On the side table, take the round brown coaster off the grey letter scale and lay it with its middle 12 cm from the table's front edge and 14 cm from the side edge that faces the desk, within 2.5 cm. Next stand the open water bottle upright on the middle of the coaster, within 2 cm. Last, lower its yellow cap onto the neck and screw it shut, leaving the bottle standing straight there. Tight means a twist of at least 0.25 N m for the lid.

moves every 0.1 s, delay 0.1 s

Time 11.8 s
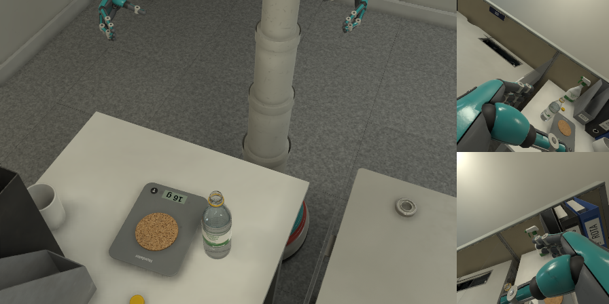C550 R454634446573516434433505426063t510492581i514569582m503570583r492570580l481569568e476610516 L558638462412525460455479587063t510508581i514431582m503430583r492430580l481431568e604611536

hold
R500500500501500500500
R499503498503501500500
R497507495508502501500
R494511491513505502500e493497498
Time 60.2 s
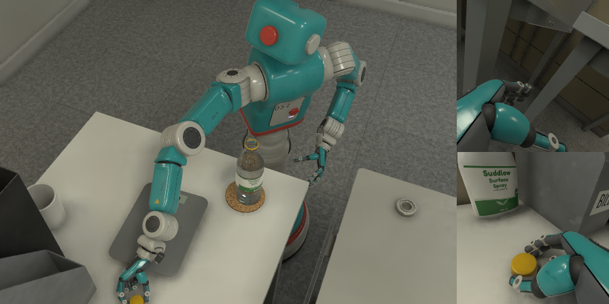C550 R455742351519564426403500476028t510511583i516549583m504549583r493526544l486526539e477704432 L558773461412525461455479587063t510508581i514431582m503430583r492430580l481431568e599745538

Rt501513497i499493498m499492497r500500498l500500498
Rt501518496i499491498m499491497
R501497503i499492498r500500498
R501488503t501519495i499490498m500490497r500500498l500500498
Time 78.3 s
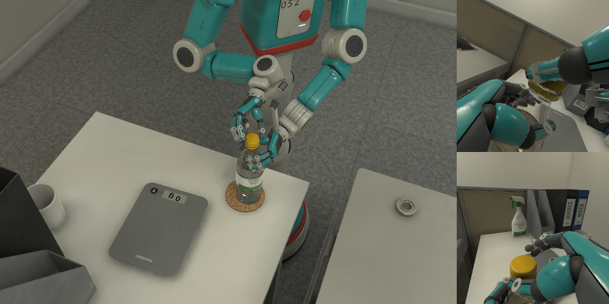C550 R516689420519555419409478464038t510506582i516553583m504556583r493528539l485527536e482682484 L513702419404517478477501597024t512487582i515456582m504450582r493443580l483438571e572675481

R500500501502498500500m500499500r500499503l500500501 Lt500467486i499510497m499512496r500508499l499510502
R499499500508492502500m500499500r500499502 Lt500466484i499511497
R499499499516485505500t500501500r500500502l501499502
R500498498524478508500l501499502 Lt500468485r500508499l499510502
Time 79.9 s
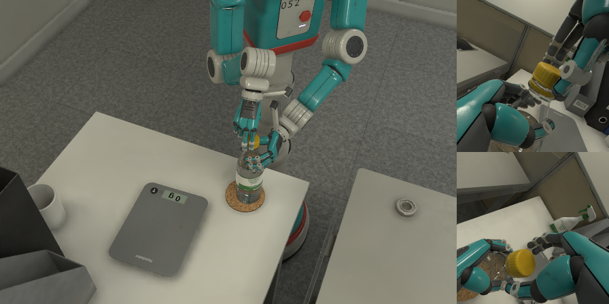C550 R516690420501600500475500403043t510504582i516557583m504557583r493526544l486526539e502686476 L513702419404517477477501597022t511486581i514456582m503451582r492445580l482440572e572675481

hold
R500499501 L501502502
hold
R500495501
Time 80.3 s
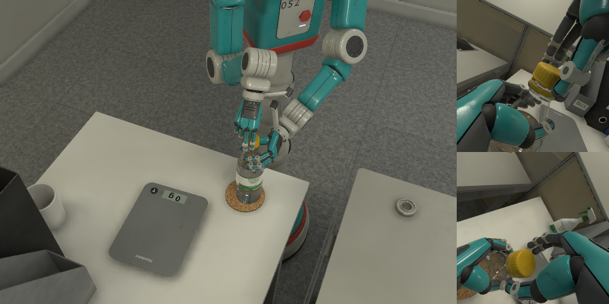C550 R516690420499600500475500403043t510504582i516557583m504557583r493526544l486526539e501686476 L513702419404517477477501597022t511486581i514456582m503451582r492445580l482440572e572675481

R500485501 Lt499472489i500508498l499506501
R502475498495499500500
R505469490485498502500e505496487
R508466481473497504500e495496489
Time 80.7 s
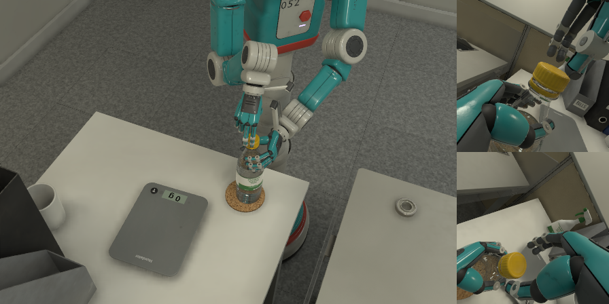C550 R516684419499600498476498403043t510504582i516557583m504557583r493526544l486526539e502685472 L513702419404517477477501597022t511486581i514456582m503451582r492445580l482440571e572675481

R511465474463495505500e483497493 Lt498474490i499506498l499507501
R513464471456493506500e478497498
R513463474454489506500e477497501
R513463479455485507500
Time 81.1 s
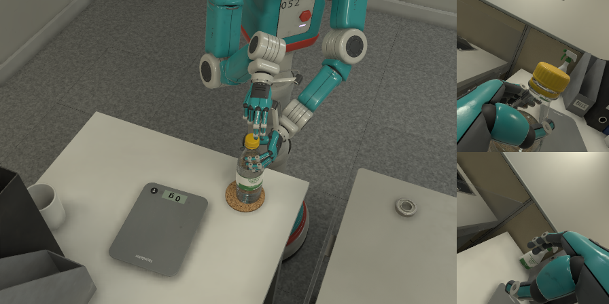C550 R520669407495587451484451415043t510504582i516557583m504557583r493526544l486526539e497683469 L513702419404517478477501597022t511486581i514456582m503451582r492445580l482441571e572675481

R512463484456482509500
R512465489457479511500
R511469494460476512500e482495502
R510475498464473514500e499501506
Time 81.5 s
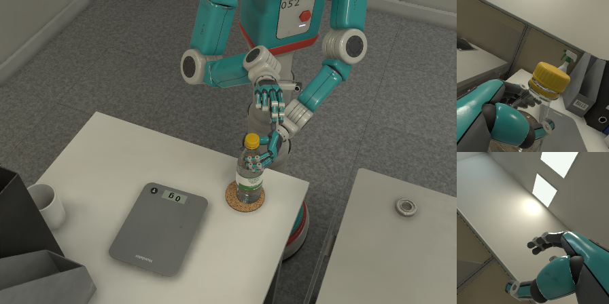C550 R525653399505540409508409460043t510504582i516557583m504557583r493527544l486526539e487681469 L513702419404517478477501597022t511486581i514456582m503451582r492445580l482441571e572675481

R509483502469472517500e518508508
R508492506473472520500e524507501
R506500509475470523500e510500489
R504504511476468525500e491490478
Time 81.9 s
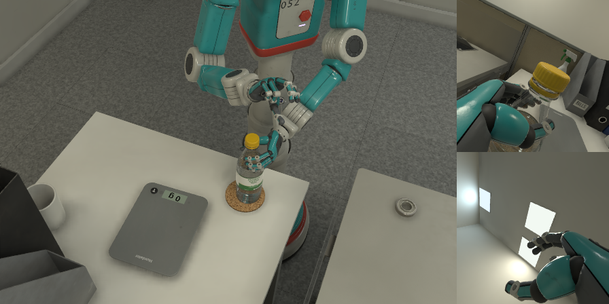C550 R529645398538502407536407512043t510504582i516557583m504557583r493527544l486526539e490683471 L513702419404517477477501597022t511486581i514456582m503451582r492445580l482441571e572675481

R502512513479467528500e478482473
R500519514483467531500
R498526515488469535500
R497530515492471538500
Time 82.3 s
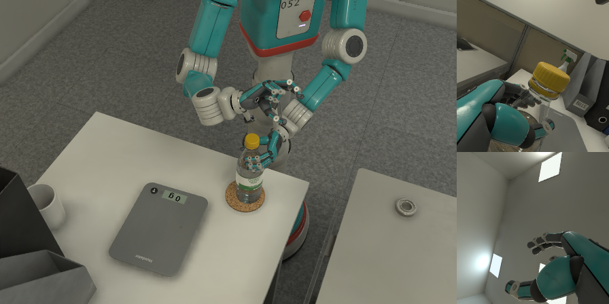C550 R531650403575501434551436557043t510504582i516557583m504557583r493527544l486526539e483677462 L513702419404517477477501597022t511486581i514456582m503451582r492445580l482441571e572675481

R495533515495473540500
R492534515498475541500
R490533515502478543500
R488530514505482544500
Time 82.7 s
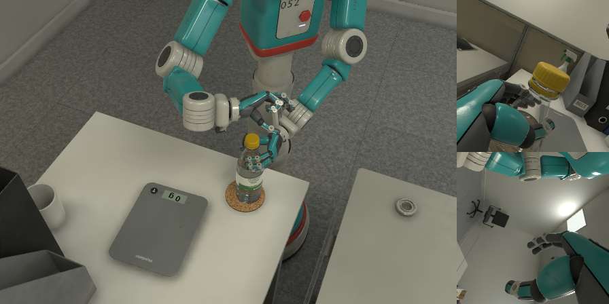C550 R529665409584543465549471582043t510504582i516557583m504557583r493526544l486526539e476665452 L513702419404517477477501597022t511486581i514456582m503451582r492445580l482441571e572675481

R486525514507485545500
R486520515508487545500e505479482
R487515516509489545500e506476482
R487512515509492541500e508478484
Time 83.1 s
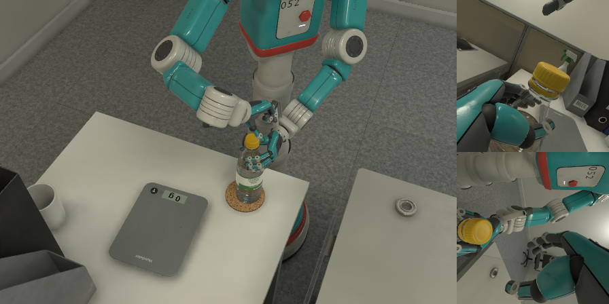C550 R522677415545588488540492591043t510504582i516557583m504557583r493526544l486526539e476656445 L513702419404517477477501597022t511486581i514456582m503451582r492445580l482441571e572675481

R490512511507495530500e508486489
R494514508505498518500e507494493
R498515505502499508500
R500515503 Lt499473490i500507498l498507502
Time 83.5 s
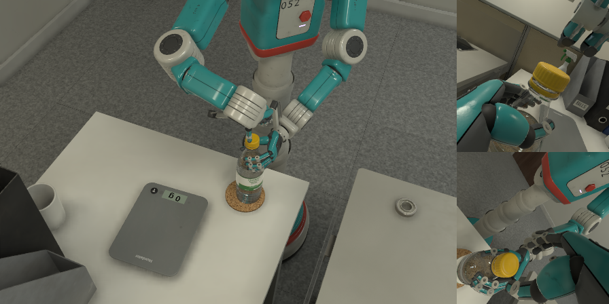C550 R516683420503600499534500594043t510504582i516557583m504557583r493526544l486526539e479650441 L513702419404517477477501597022t511486581i514456582m503451582r492445580l482441571e572675481

R500514502
R501512502500500500500
R501507502
hold
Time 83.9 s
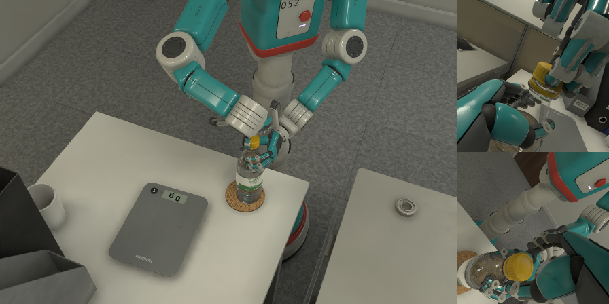C550 R516689420500600500534500594043t510504582i516557583m504557583r493526544l486526539e479652441 L513702419404517477477501597022t511486581i515456582m503451582r492445580l482440571e572675481

hold
hold
hold
R501500501
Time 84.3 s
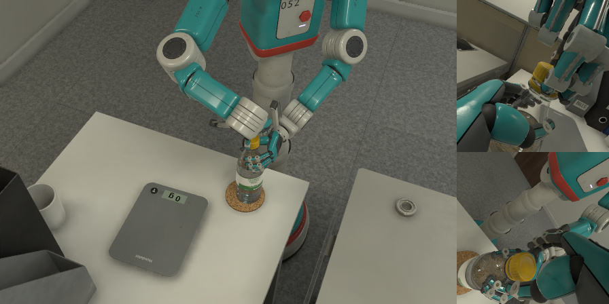C550 R516690420500600500534500594043t510504582i516557583m504557583r493526544l486526539e480652441 L513702419404517477477501597022t511486581i515456582m503451582r492445580l482440571e572675481

R501500500
Lm501510497l499506501
hold
hold
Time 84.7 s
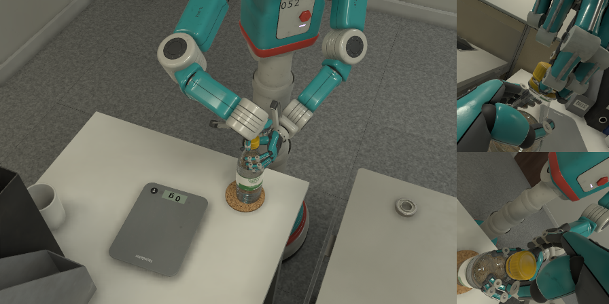C550 R516690420500600500534500594043t510504582i516557583m504557583r493526544l486526539e480652441 L513702419404517477477501597022t512486581i515456582m503451582r492445580l482441571e572675481

Rt500506500i500493500m500493500
Rt500511500i500489500m500488500
Rt500511500i500489500m500488500
Rt500510500i500494500m500495500
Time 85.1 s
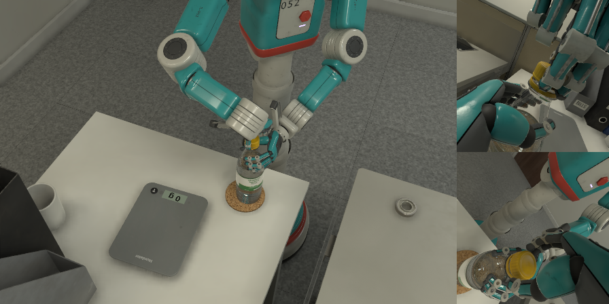C550 R516690420500600500534500594032t510509582i516551583m504551583r493526544l486526539e480652441 L513702419404517477477501597022t512486582i515456582m504451582r492444580l482440571e572675481

Rt500501499i499498499
Rt501517495i498491497m500491496r500500499l501500499
Rt503530488i498484495m500484493r500500498l501500498
Rt504537482i498480493m499481491 Lt498473490m499509497l499508502
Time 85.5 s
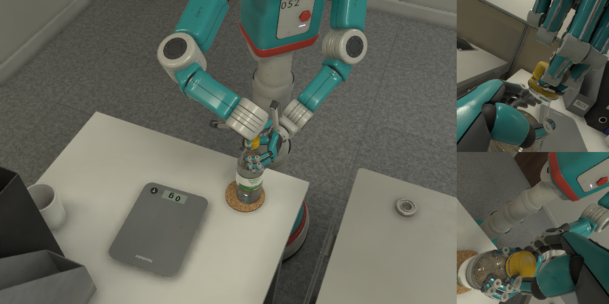C550 R516690420500600500534500594026t510511582i516548583m504548583r493526544l486526539e480652441 L513702419404517477477501597022t512486582i515456582m504451582r492444580l482440571e572675481

R500499502500502500500r500500498l500500498
R501499502500512500500t505536481i497480493m500481491r500500498
R501499501500523500500t505536481i496481493l500500498
R500499501500535500500r500500498
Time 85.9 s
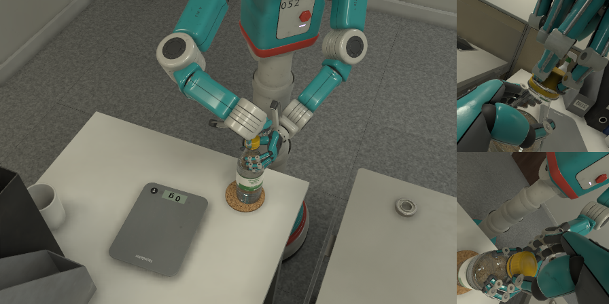C550 R516690420500600500540500592022t509513582i519545582m502546582r493526541l486526537e479652441 L513702419404517477477501597023t512486582i515456582m504451582r492444580l482440571e572675481

R500499502500544500500t507532486i493485495m495483493 Lt498471488l499507502
R500499502500548500500t511525491i497488496m495486494r500500498l500500498
R501500501500548500500t512526491i498487496m497485494
R501500501500548500500t509527490l500501499 Lt498473489
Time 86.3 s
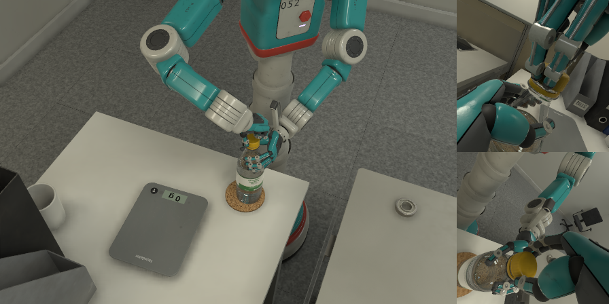C550 R516690420500600500584500554024t507513582i516546583m504547583r493526539l486526535e469651448 L513702419404517477477501597022t512486581i515456582m504451582r492444580l483439571e572675481

R501499501500548500500t506533484i497482493m499483492r500501499
R500500501500549501500 Lt498470488i499507498m499510497
R500500501500547500500t504533485 Lt499469487i499508498
R501499502499538500500t503534483i498480492m501482491r500501499 Lt499468486i499508497
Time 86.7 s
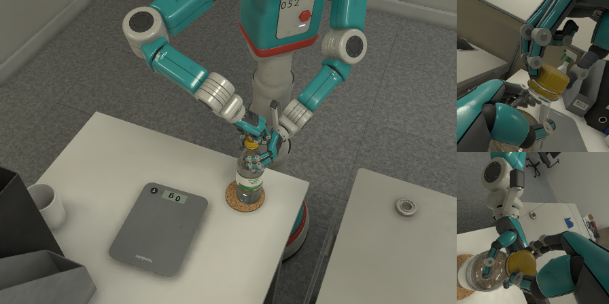C550 R516690420499600500599501488024t513513582i516547583m503546583r493527538l486527534e460645455 L513702419404517477477501597023t512487582i515457582m503451582r492444580l483439571e572675481

R501499502499528500500t502535482i498478491m501481491 Lm500510496
R501499502500516499500t503536481 Lt498469487i499507498
R501499502t505535482i496480492r500501500
hold
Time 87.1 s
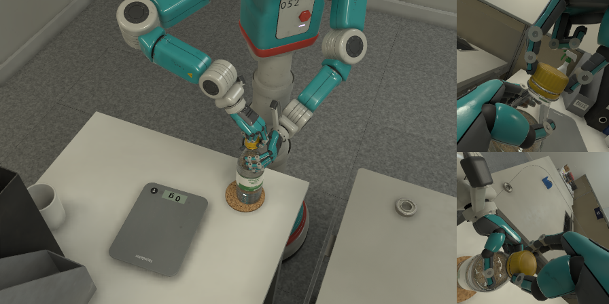C550 R517690420500600500586499448023t510513582i516547583m502547583r493528537l486527534e458642457 L513702419404517477477501597023t512487582i515457582m503451582r492444580l483439571e572675481

hold
R501499501500502501500t504532485i494482493m502482492
R500499501500510501500t504531486i493483493m502483492
R500499502500519501500t504530487i493484494m501484493
